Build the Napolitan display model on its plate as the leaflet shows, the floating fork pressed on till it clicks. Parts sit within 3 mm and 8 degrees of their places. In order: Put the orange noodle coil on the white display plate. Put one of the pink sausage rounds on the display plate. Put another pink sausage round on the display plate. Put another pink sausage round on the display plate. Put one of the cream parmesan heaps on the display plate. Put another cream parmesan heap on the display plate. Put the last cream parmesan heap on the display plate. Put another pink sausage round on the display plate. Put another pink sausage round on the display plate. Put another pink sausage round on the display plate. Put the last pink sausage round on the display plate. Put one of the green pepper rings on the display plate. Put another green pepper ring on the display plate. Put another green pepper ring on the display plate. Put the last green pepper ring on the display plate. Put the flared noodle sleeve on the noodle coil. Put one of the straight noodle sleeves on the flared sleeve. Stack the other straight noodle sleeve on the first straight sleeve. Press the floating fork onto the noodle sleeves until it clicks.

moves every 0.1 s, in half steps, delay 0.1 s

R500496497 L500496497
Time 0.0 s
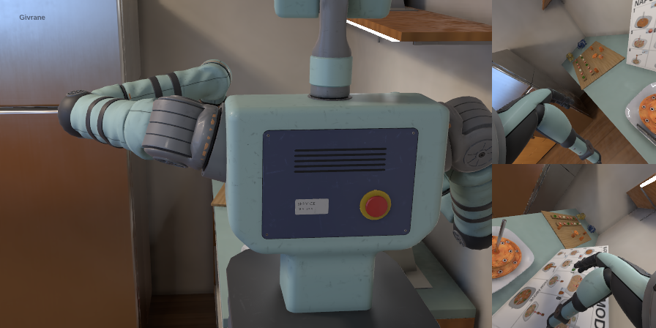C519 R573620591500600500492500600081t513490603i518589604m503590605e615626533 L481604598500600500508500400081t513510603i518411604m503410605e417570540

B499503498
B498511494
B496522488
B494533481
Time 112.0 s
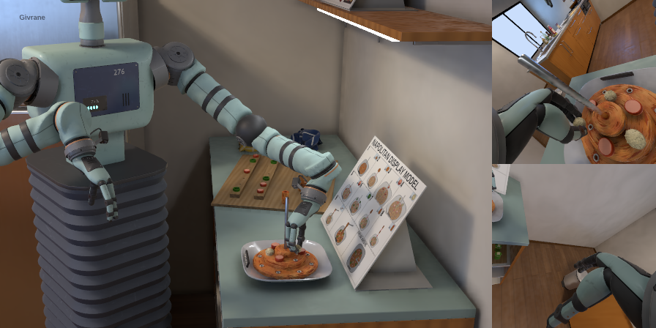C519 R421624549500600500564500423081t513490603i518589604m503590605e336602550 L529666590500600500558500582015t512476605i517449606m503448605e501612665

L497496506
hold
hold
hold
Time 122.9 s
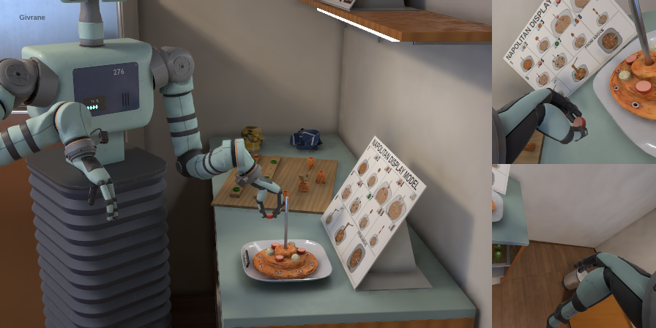C519 R421624549500600500564500423081t513490603i518589604m503590605e337602550 L514664630500600501404500471017t512476605i518448606m503447605e456645681

L502514423499476499500e518476421
L503520443499482499500e526478454
L502522469497488500500e526486481
L501520490e518496498
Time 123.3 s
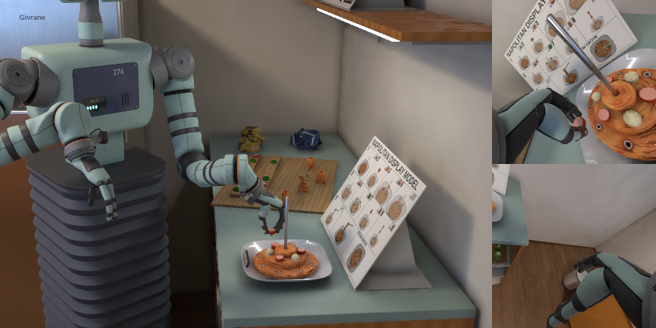C519 R421624548500600500564500423081t513490603i518589604m503590605e337602550 L515667615500600501410500457017t512476605i518448606m503447605e459641669

L501512501e510500504
L500502503
hold
L499498501500500500500
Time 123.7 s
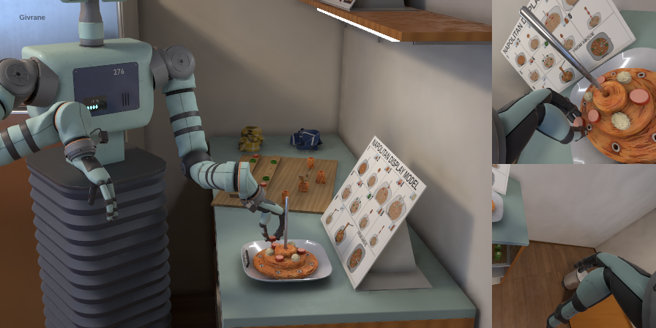C519 R421624549500600500564500423081t513490603i518589604m503590605e336602550 L515670613500600500411500455017t512476605i518448606m503447605e461640669

hold
hold
L500496503
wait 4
L500498503
hold
Lt502495499m501502499
hold
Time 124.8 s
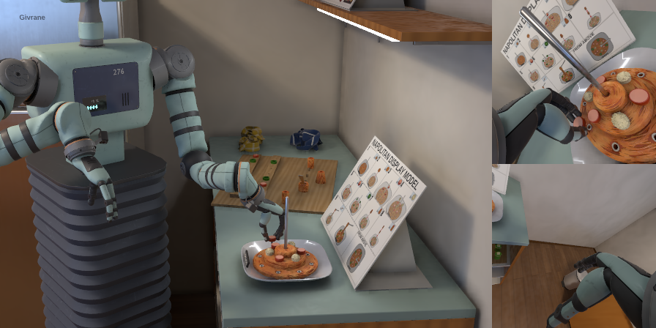C519 R421624548500600500564500423081t513490603i518589604m503590605e337602550 L515670613500600500411500455017t512476605i518448606m503447605e461640669

hold
L502506504497500500500
L502516504
L502516504497500500500
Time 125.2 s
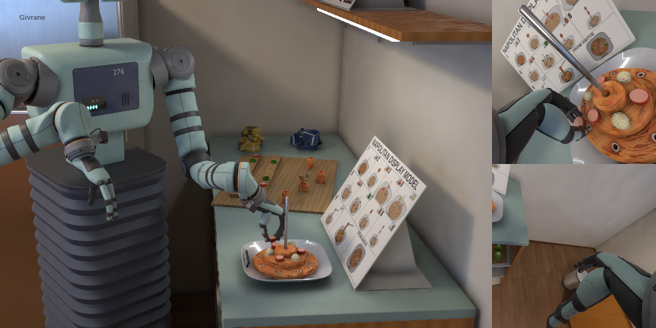C519 R421624548500600500564500423081t513490603i518589604m503590605e337602550 L515671613500600499411500455017t513477605i518448606m504447605e462640670

L502512504
L500510503
L499508501
hold
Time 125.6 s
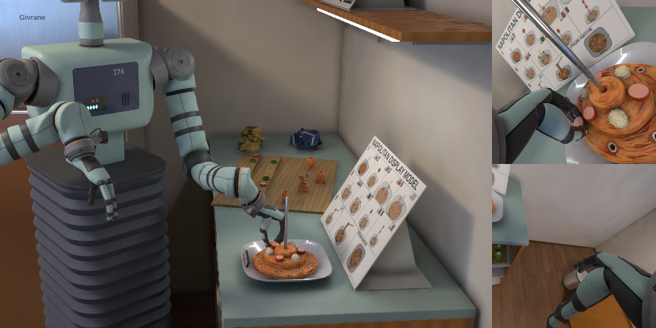C519 R421624549500600500564500423081t513490603i518589604m503590605e337602550 L515675614500600498411499455017t513477605i518448606m504447605e462641671

hold
L500498503
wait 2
L499502501
L499508501t500496499i499503500
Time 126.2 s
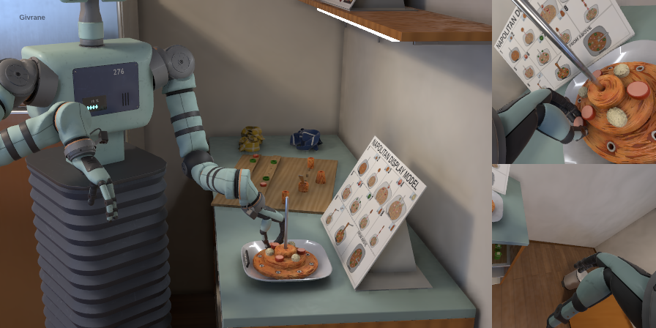C519 R421624548500600500564500423081t513490603i518589604m503590605e337602550 L515676614500600498411499455017t513477605i518448606m504447605e462641671

Lt500499500i500501500m500501500
Lt500501500i500499500m500499500
Lt500501500m500498500
Lt500502500i500497500m500497500
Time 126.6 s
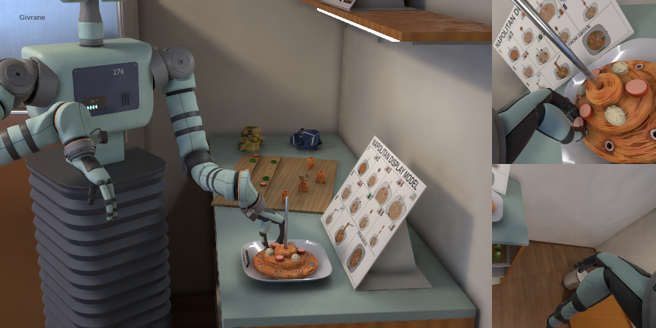C519 R421624548500600500564500423081t513490603i518589604m503590605e337602550 L515677614500600498411499455019t513478605i518447606m504446605e462641672

Lt500502500i500497500m500497500
Lt500504500i500492500m500495500
Lt500502500i500492500
Li500492500
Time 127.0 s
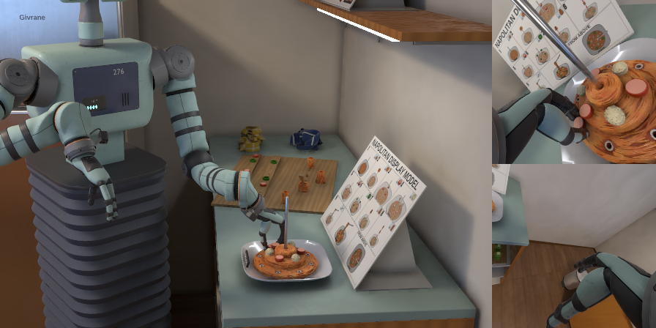C519 R421624548500600500564500423081t513490603i518589604m503590605e337602550 L515677614500600498411499455025t513481605i518443605m504442605e462641672

hold
Li499497500
hold
L500494503i499500499
L502482504
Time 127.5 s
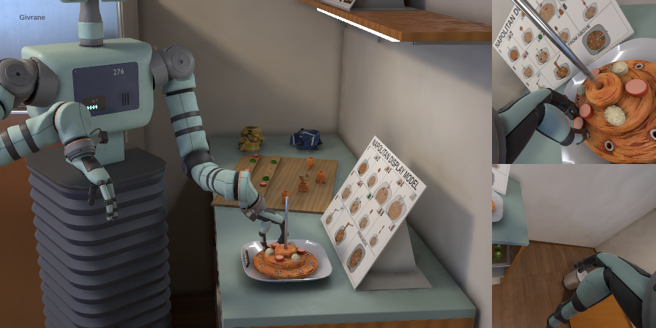C519 R421624548500600500564500423081t513490603i518589604m503590605e337602550 L515677614500600498411499455030t513481605i518437605m504440605e462641672

L502468513i500503500
L503462544500498500500
L505462578500496500500e486516544
L506472597501494499500e487518561
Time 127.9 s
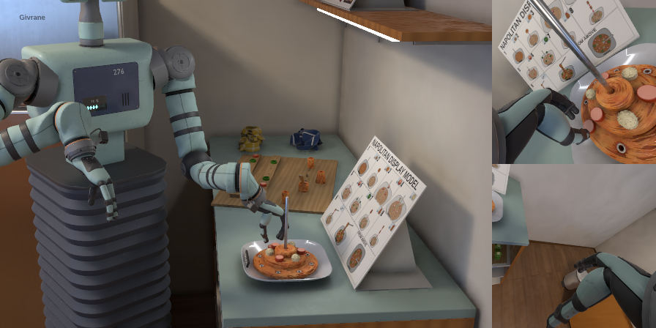C519 R421624548500600500564500423081t513490603i518589604m503590605e337602550 L516671618500600498411499454029t513481605i517439605m504440605e460642673

L507484607
L509492611501494501500
L509498611501494501500
L509498611503494500500e488504584
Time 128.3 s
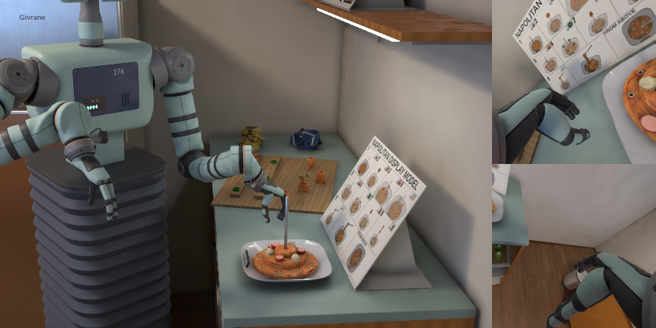C519 R421624549500600500564500423081t513490603i518589604m503590605e337602550 L518667643500600498413499450028t513481605i517440605m504440605e455646693

L507498610501494499500
L507498610500494500500
L507498610501494501500t500501500i500499500m500499500
L506498609501494501500e487484585
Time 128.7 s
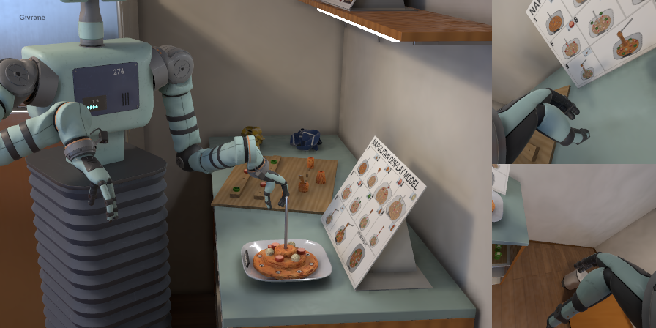C519 R421624549500600500564500423081t513490603i518589604m503590605e337602550 L519667664500600498415499447028t513481605i517440605m504440605e453646708

L506498609500494500500
L506498609501492499500
L503496609503490500500
L500496609500488500500e473464573
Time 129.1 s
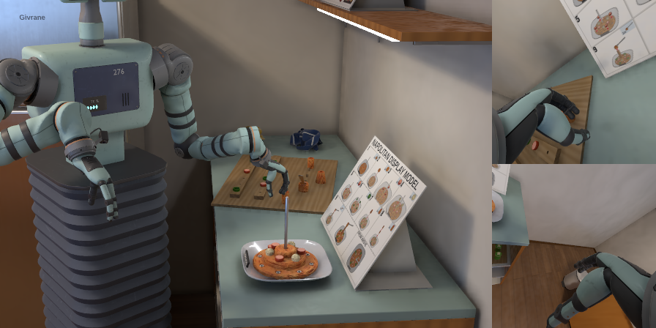C519 R421624549500600500564500423081t513490603i518589604m503590605e337602550 L521667689500600498418499443030t513482605i517439605m504439605e449641727

L498498609500486500500e473460573
L495498609501484501500e470462562
L493496608501482499500e467464551
L492496607501480499500e465464544
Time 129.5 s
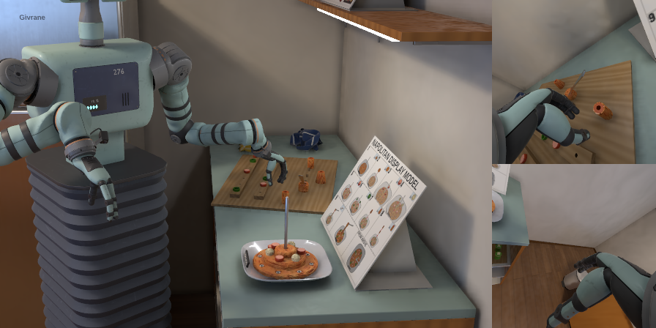C519 R421624549500600500564500423081t513490603i518589604m503590605e337602550 L521667716500600498425499434030t513482605i517439605m504439605e441630745

L488498608501480501500e468466538
L486498610503478500500e467468533
L485496608501474499500e470472527
L483496604500472500500e475474521
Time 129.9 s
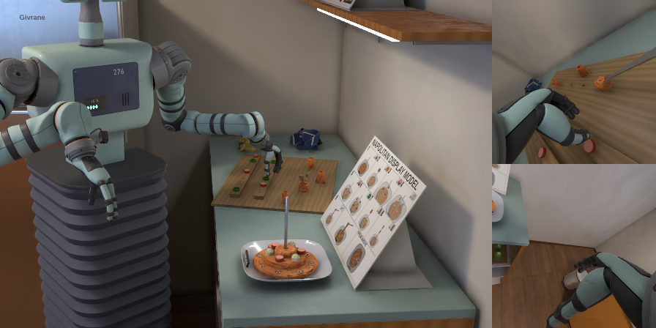C519 R421624549500600500564500423081t513490603i518589604m503590605e337602550 L519667737500600499435499424030t513482605i517439605m504439605e435625751

L482498606501472501500e479478516
L480498607503472500500e484480515
L479498606501470499500e486482515
L480496604501470499500e495482514
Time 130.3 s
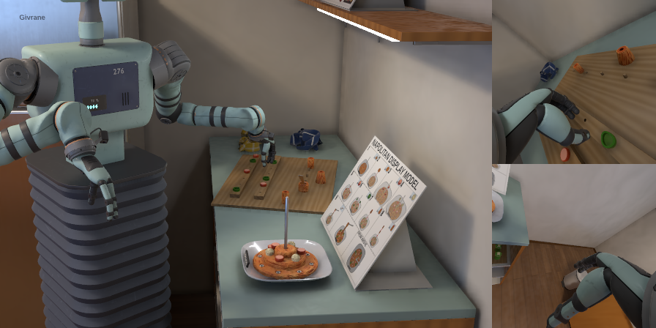C519 R421624549500600500564500423081t513490603i518589604m503590605e337602550 L515667761500600499453499412030t513482605i517439605m504439605e431619755

L480496604503470500500
L480496607503470500500
L482498606501470501500
L482500600501472501500
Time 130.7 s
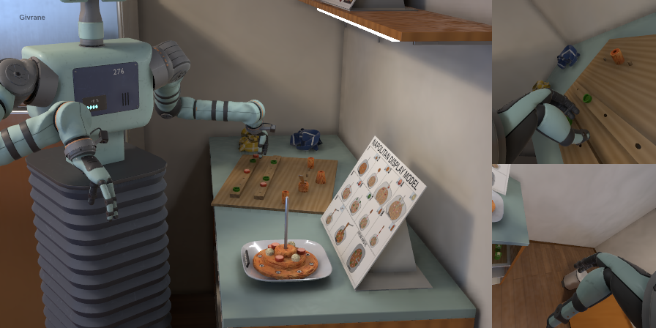C519 R421624549500600500564500423081t513490603i518589604m503590605e337602550 L511667785501600499475499403030t513482605i517439605m504439605e430615758

L481502594503474500500
L485506581503478500500
L488510563503482500500e524490509
L492512539503488500500
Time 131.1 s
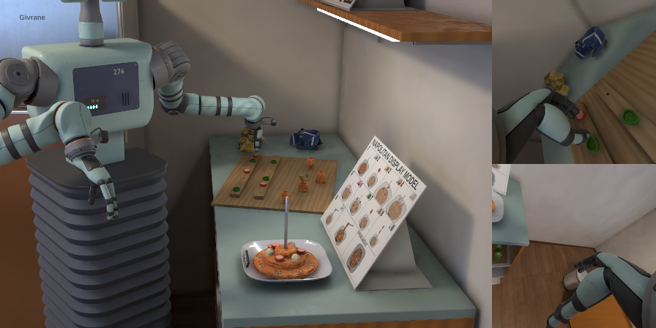C519 R421624549500600500564500423081t513490603i518589604m503590605e337602550 L508668806500600499495499400030t513482605i517439605m504439605e435613761

L497512519501494501500
L499506507
hold
hold
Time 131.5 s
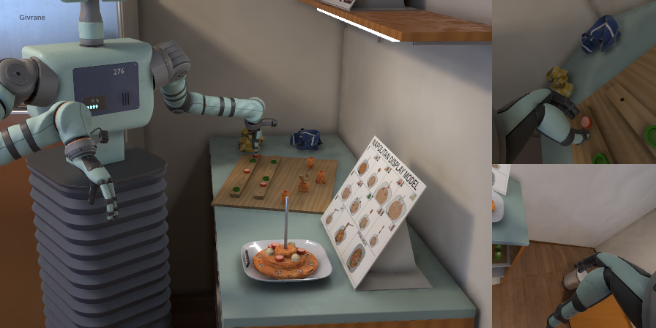C519 R421624549500600500564500423081t513490603i518589604m503590605e337602550 L507671812500600500501500400030t513482605i517439605m504439605e438612761

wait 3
L500498497
hold
L500496497
hold
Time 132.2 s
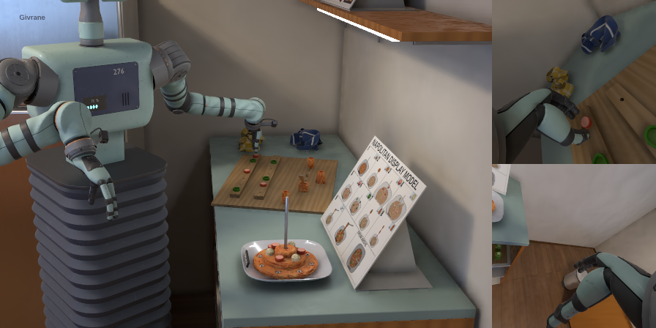C519 R421624549500600500564500423081t513490603i518589604m503590605e337602550 L507671812500600500501500400030t513482605i517439605m504439605e438612761

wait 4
L496496504 B501500499
L492496514501498499500 B502498496
L485496525501496499500 B504495493
L479496532500496500500 B507492490
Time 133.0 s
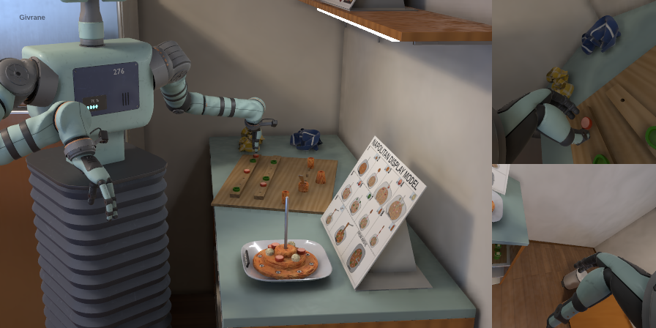C519 R421624549500600500564500423081t513490603i518589604m503590605e336602550 L507671813500600500501500400030t513482605i517439605m504439605e439612761

L476494535500496500500 B508491488
L477492536500494500500 B508491487
L479496538 B507492488
L483498533503496500500 B506493491
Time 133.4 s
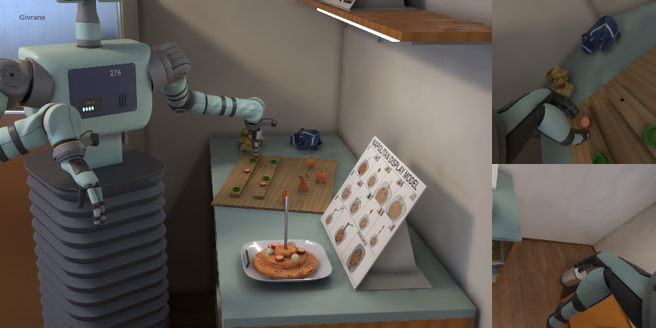C519 R415624541500600500560500420081t513490603i518589604m503590605e330602547 L507671812500600499501499400030t513482605i517439605m504439605e443609754

L490498523 B504495494
hold
L497498503
hold
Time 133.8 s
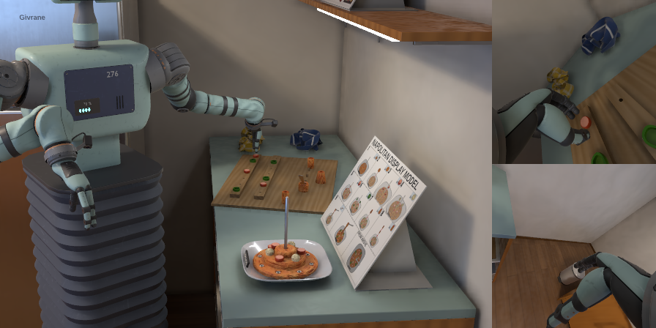C519 R413624539500600500559500419081t513490603i518589604m503590605e329602546 L507671812500600501501501400030t513482605i517439605m504439605e444609753

hold
hold
hold
R500502497e497490494 L499494499
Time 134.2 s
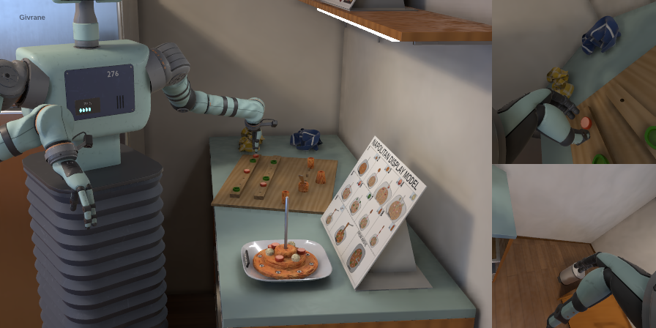C519 R413624540500600500559500419081t513490603i518589604m503590605e329602546 L507671812500600501501501400030t513482605i517439605m504439605e443609753

R499510499e492476485 Le496506502
R499518499e491476481 Le494512503
R499524499e494484480 Le494516503
R500526497e496490483 Le494516503
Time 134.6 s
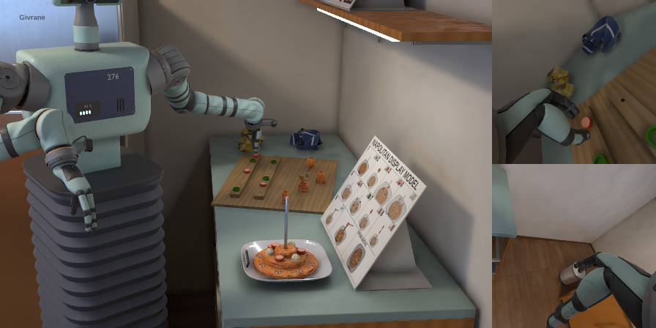C519 R413627540500600500559500419081t513490603i518589604m503590605e327599543 L507671812500600501501501400030t513482605i517439605m504439605e443610753

R500524497e497492486 Le496514502
R499514499e497490489 L500496497e497512500
R497504500e498484493 L499498499
Re498486496
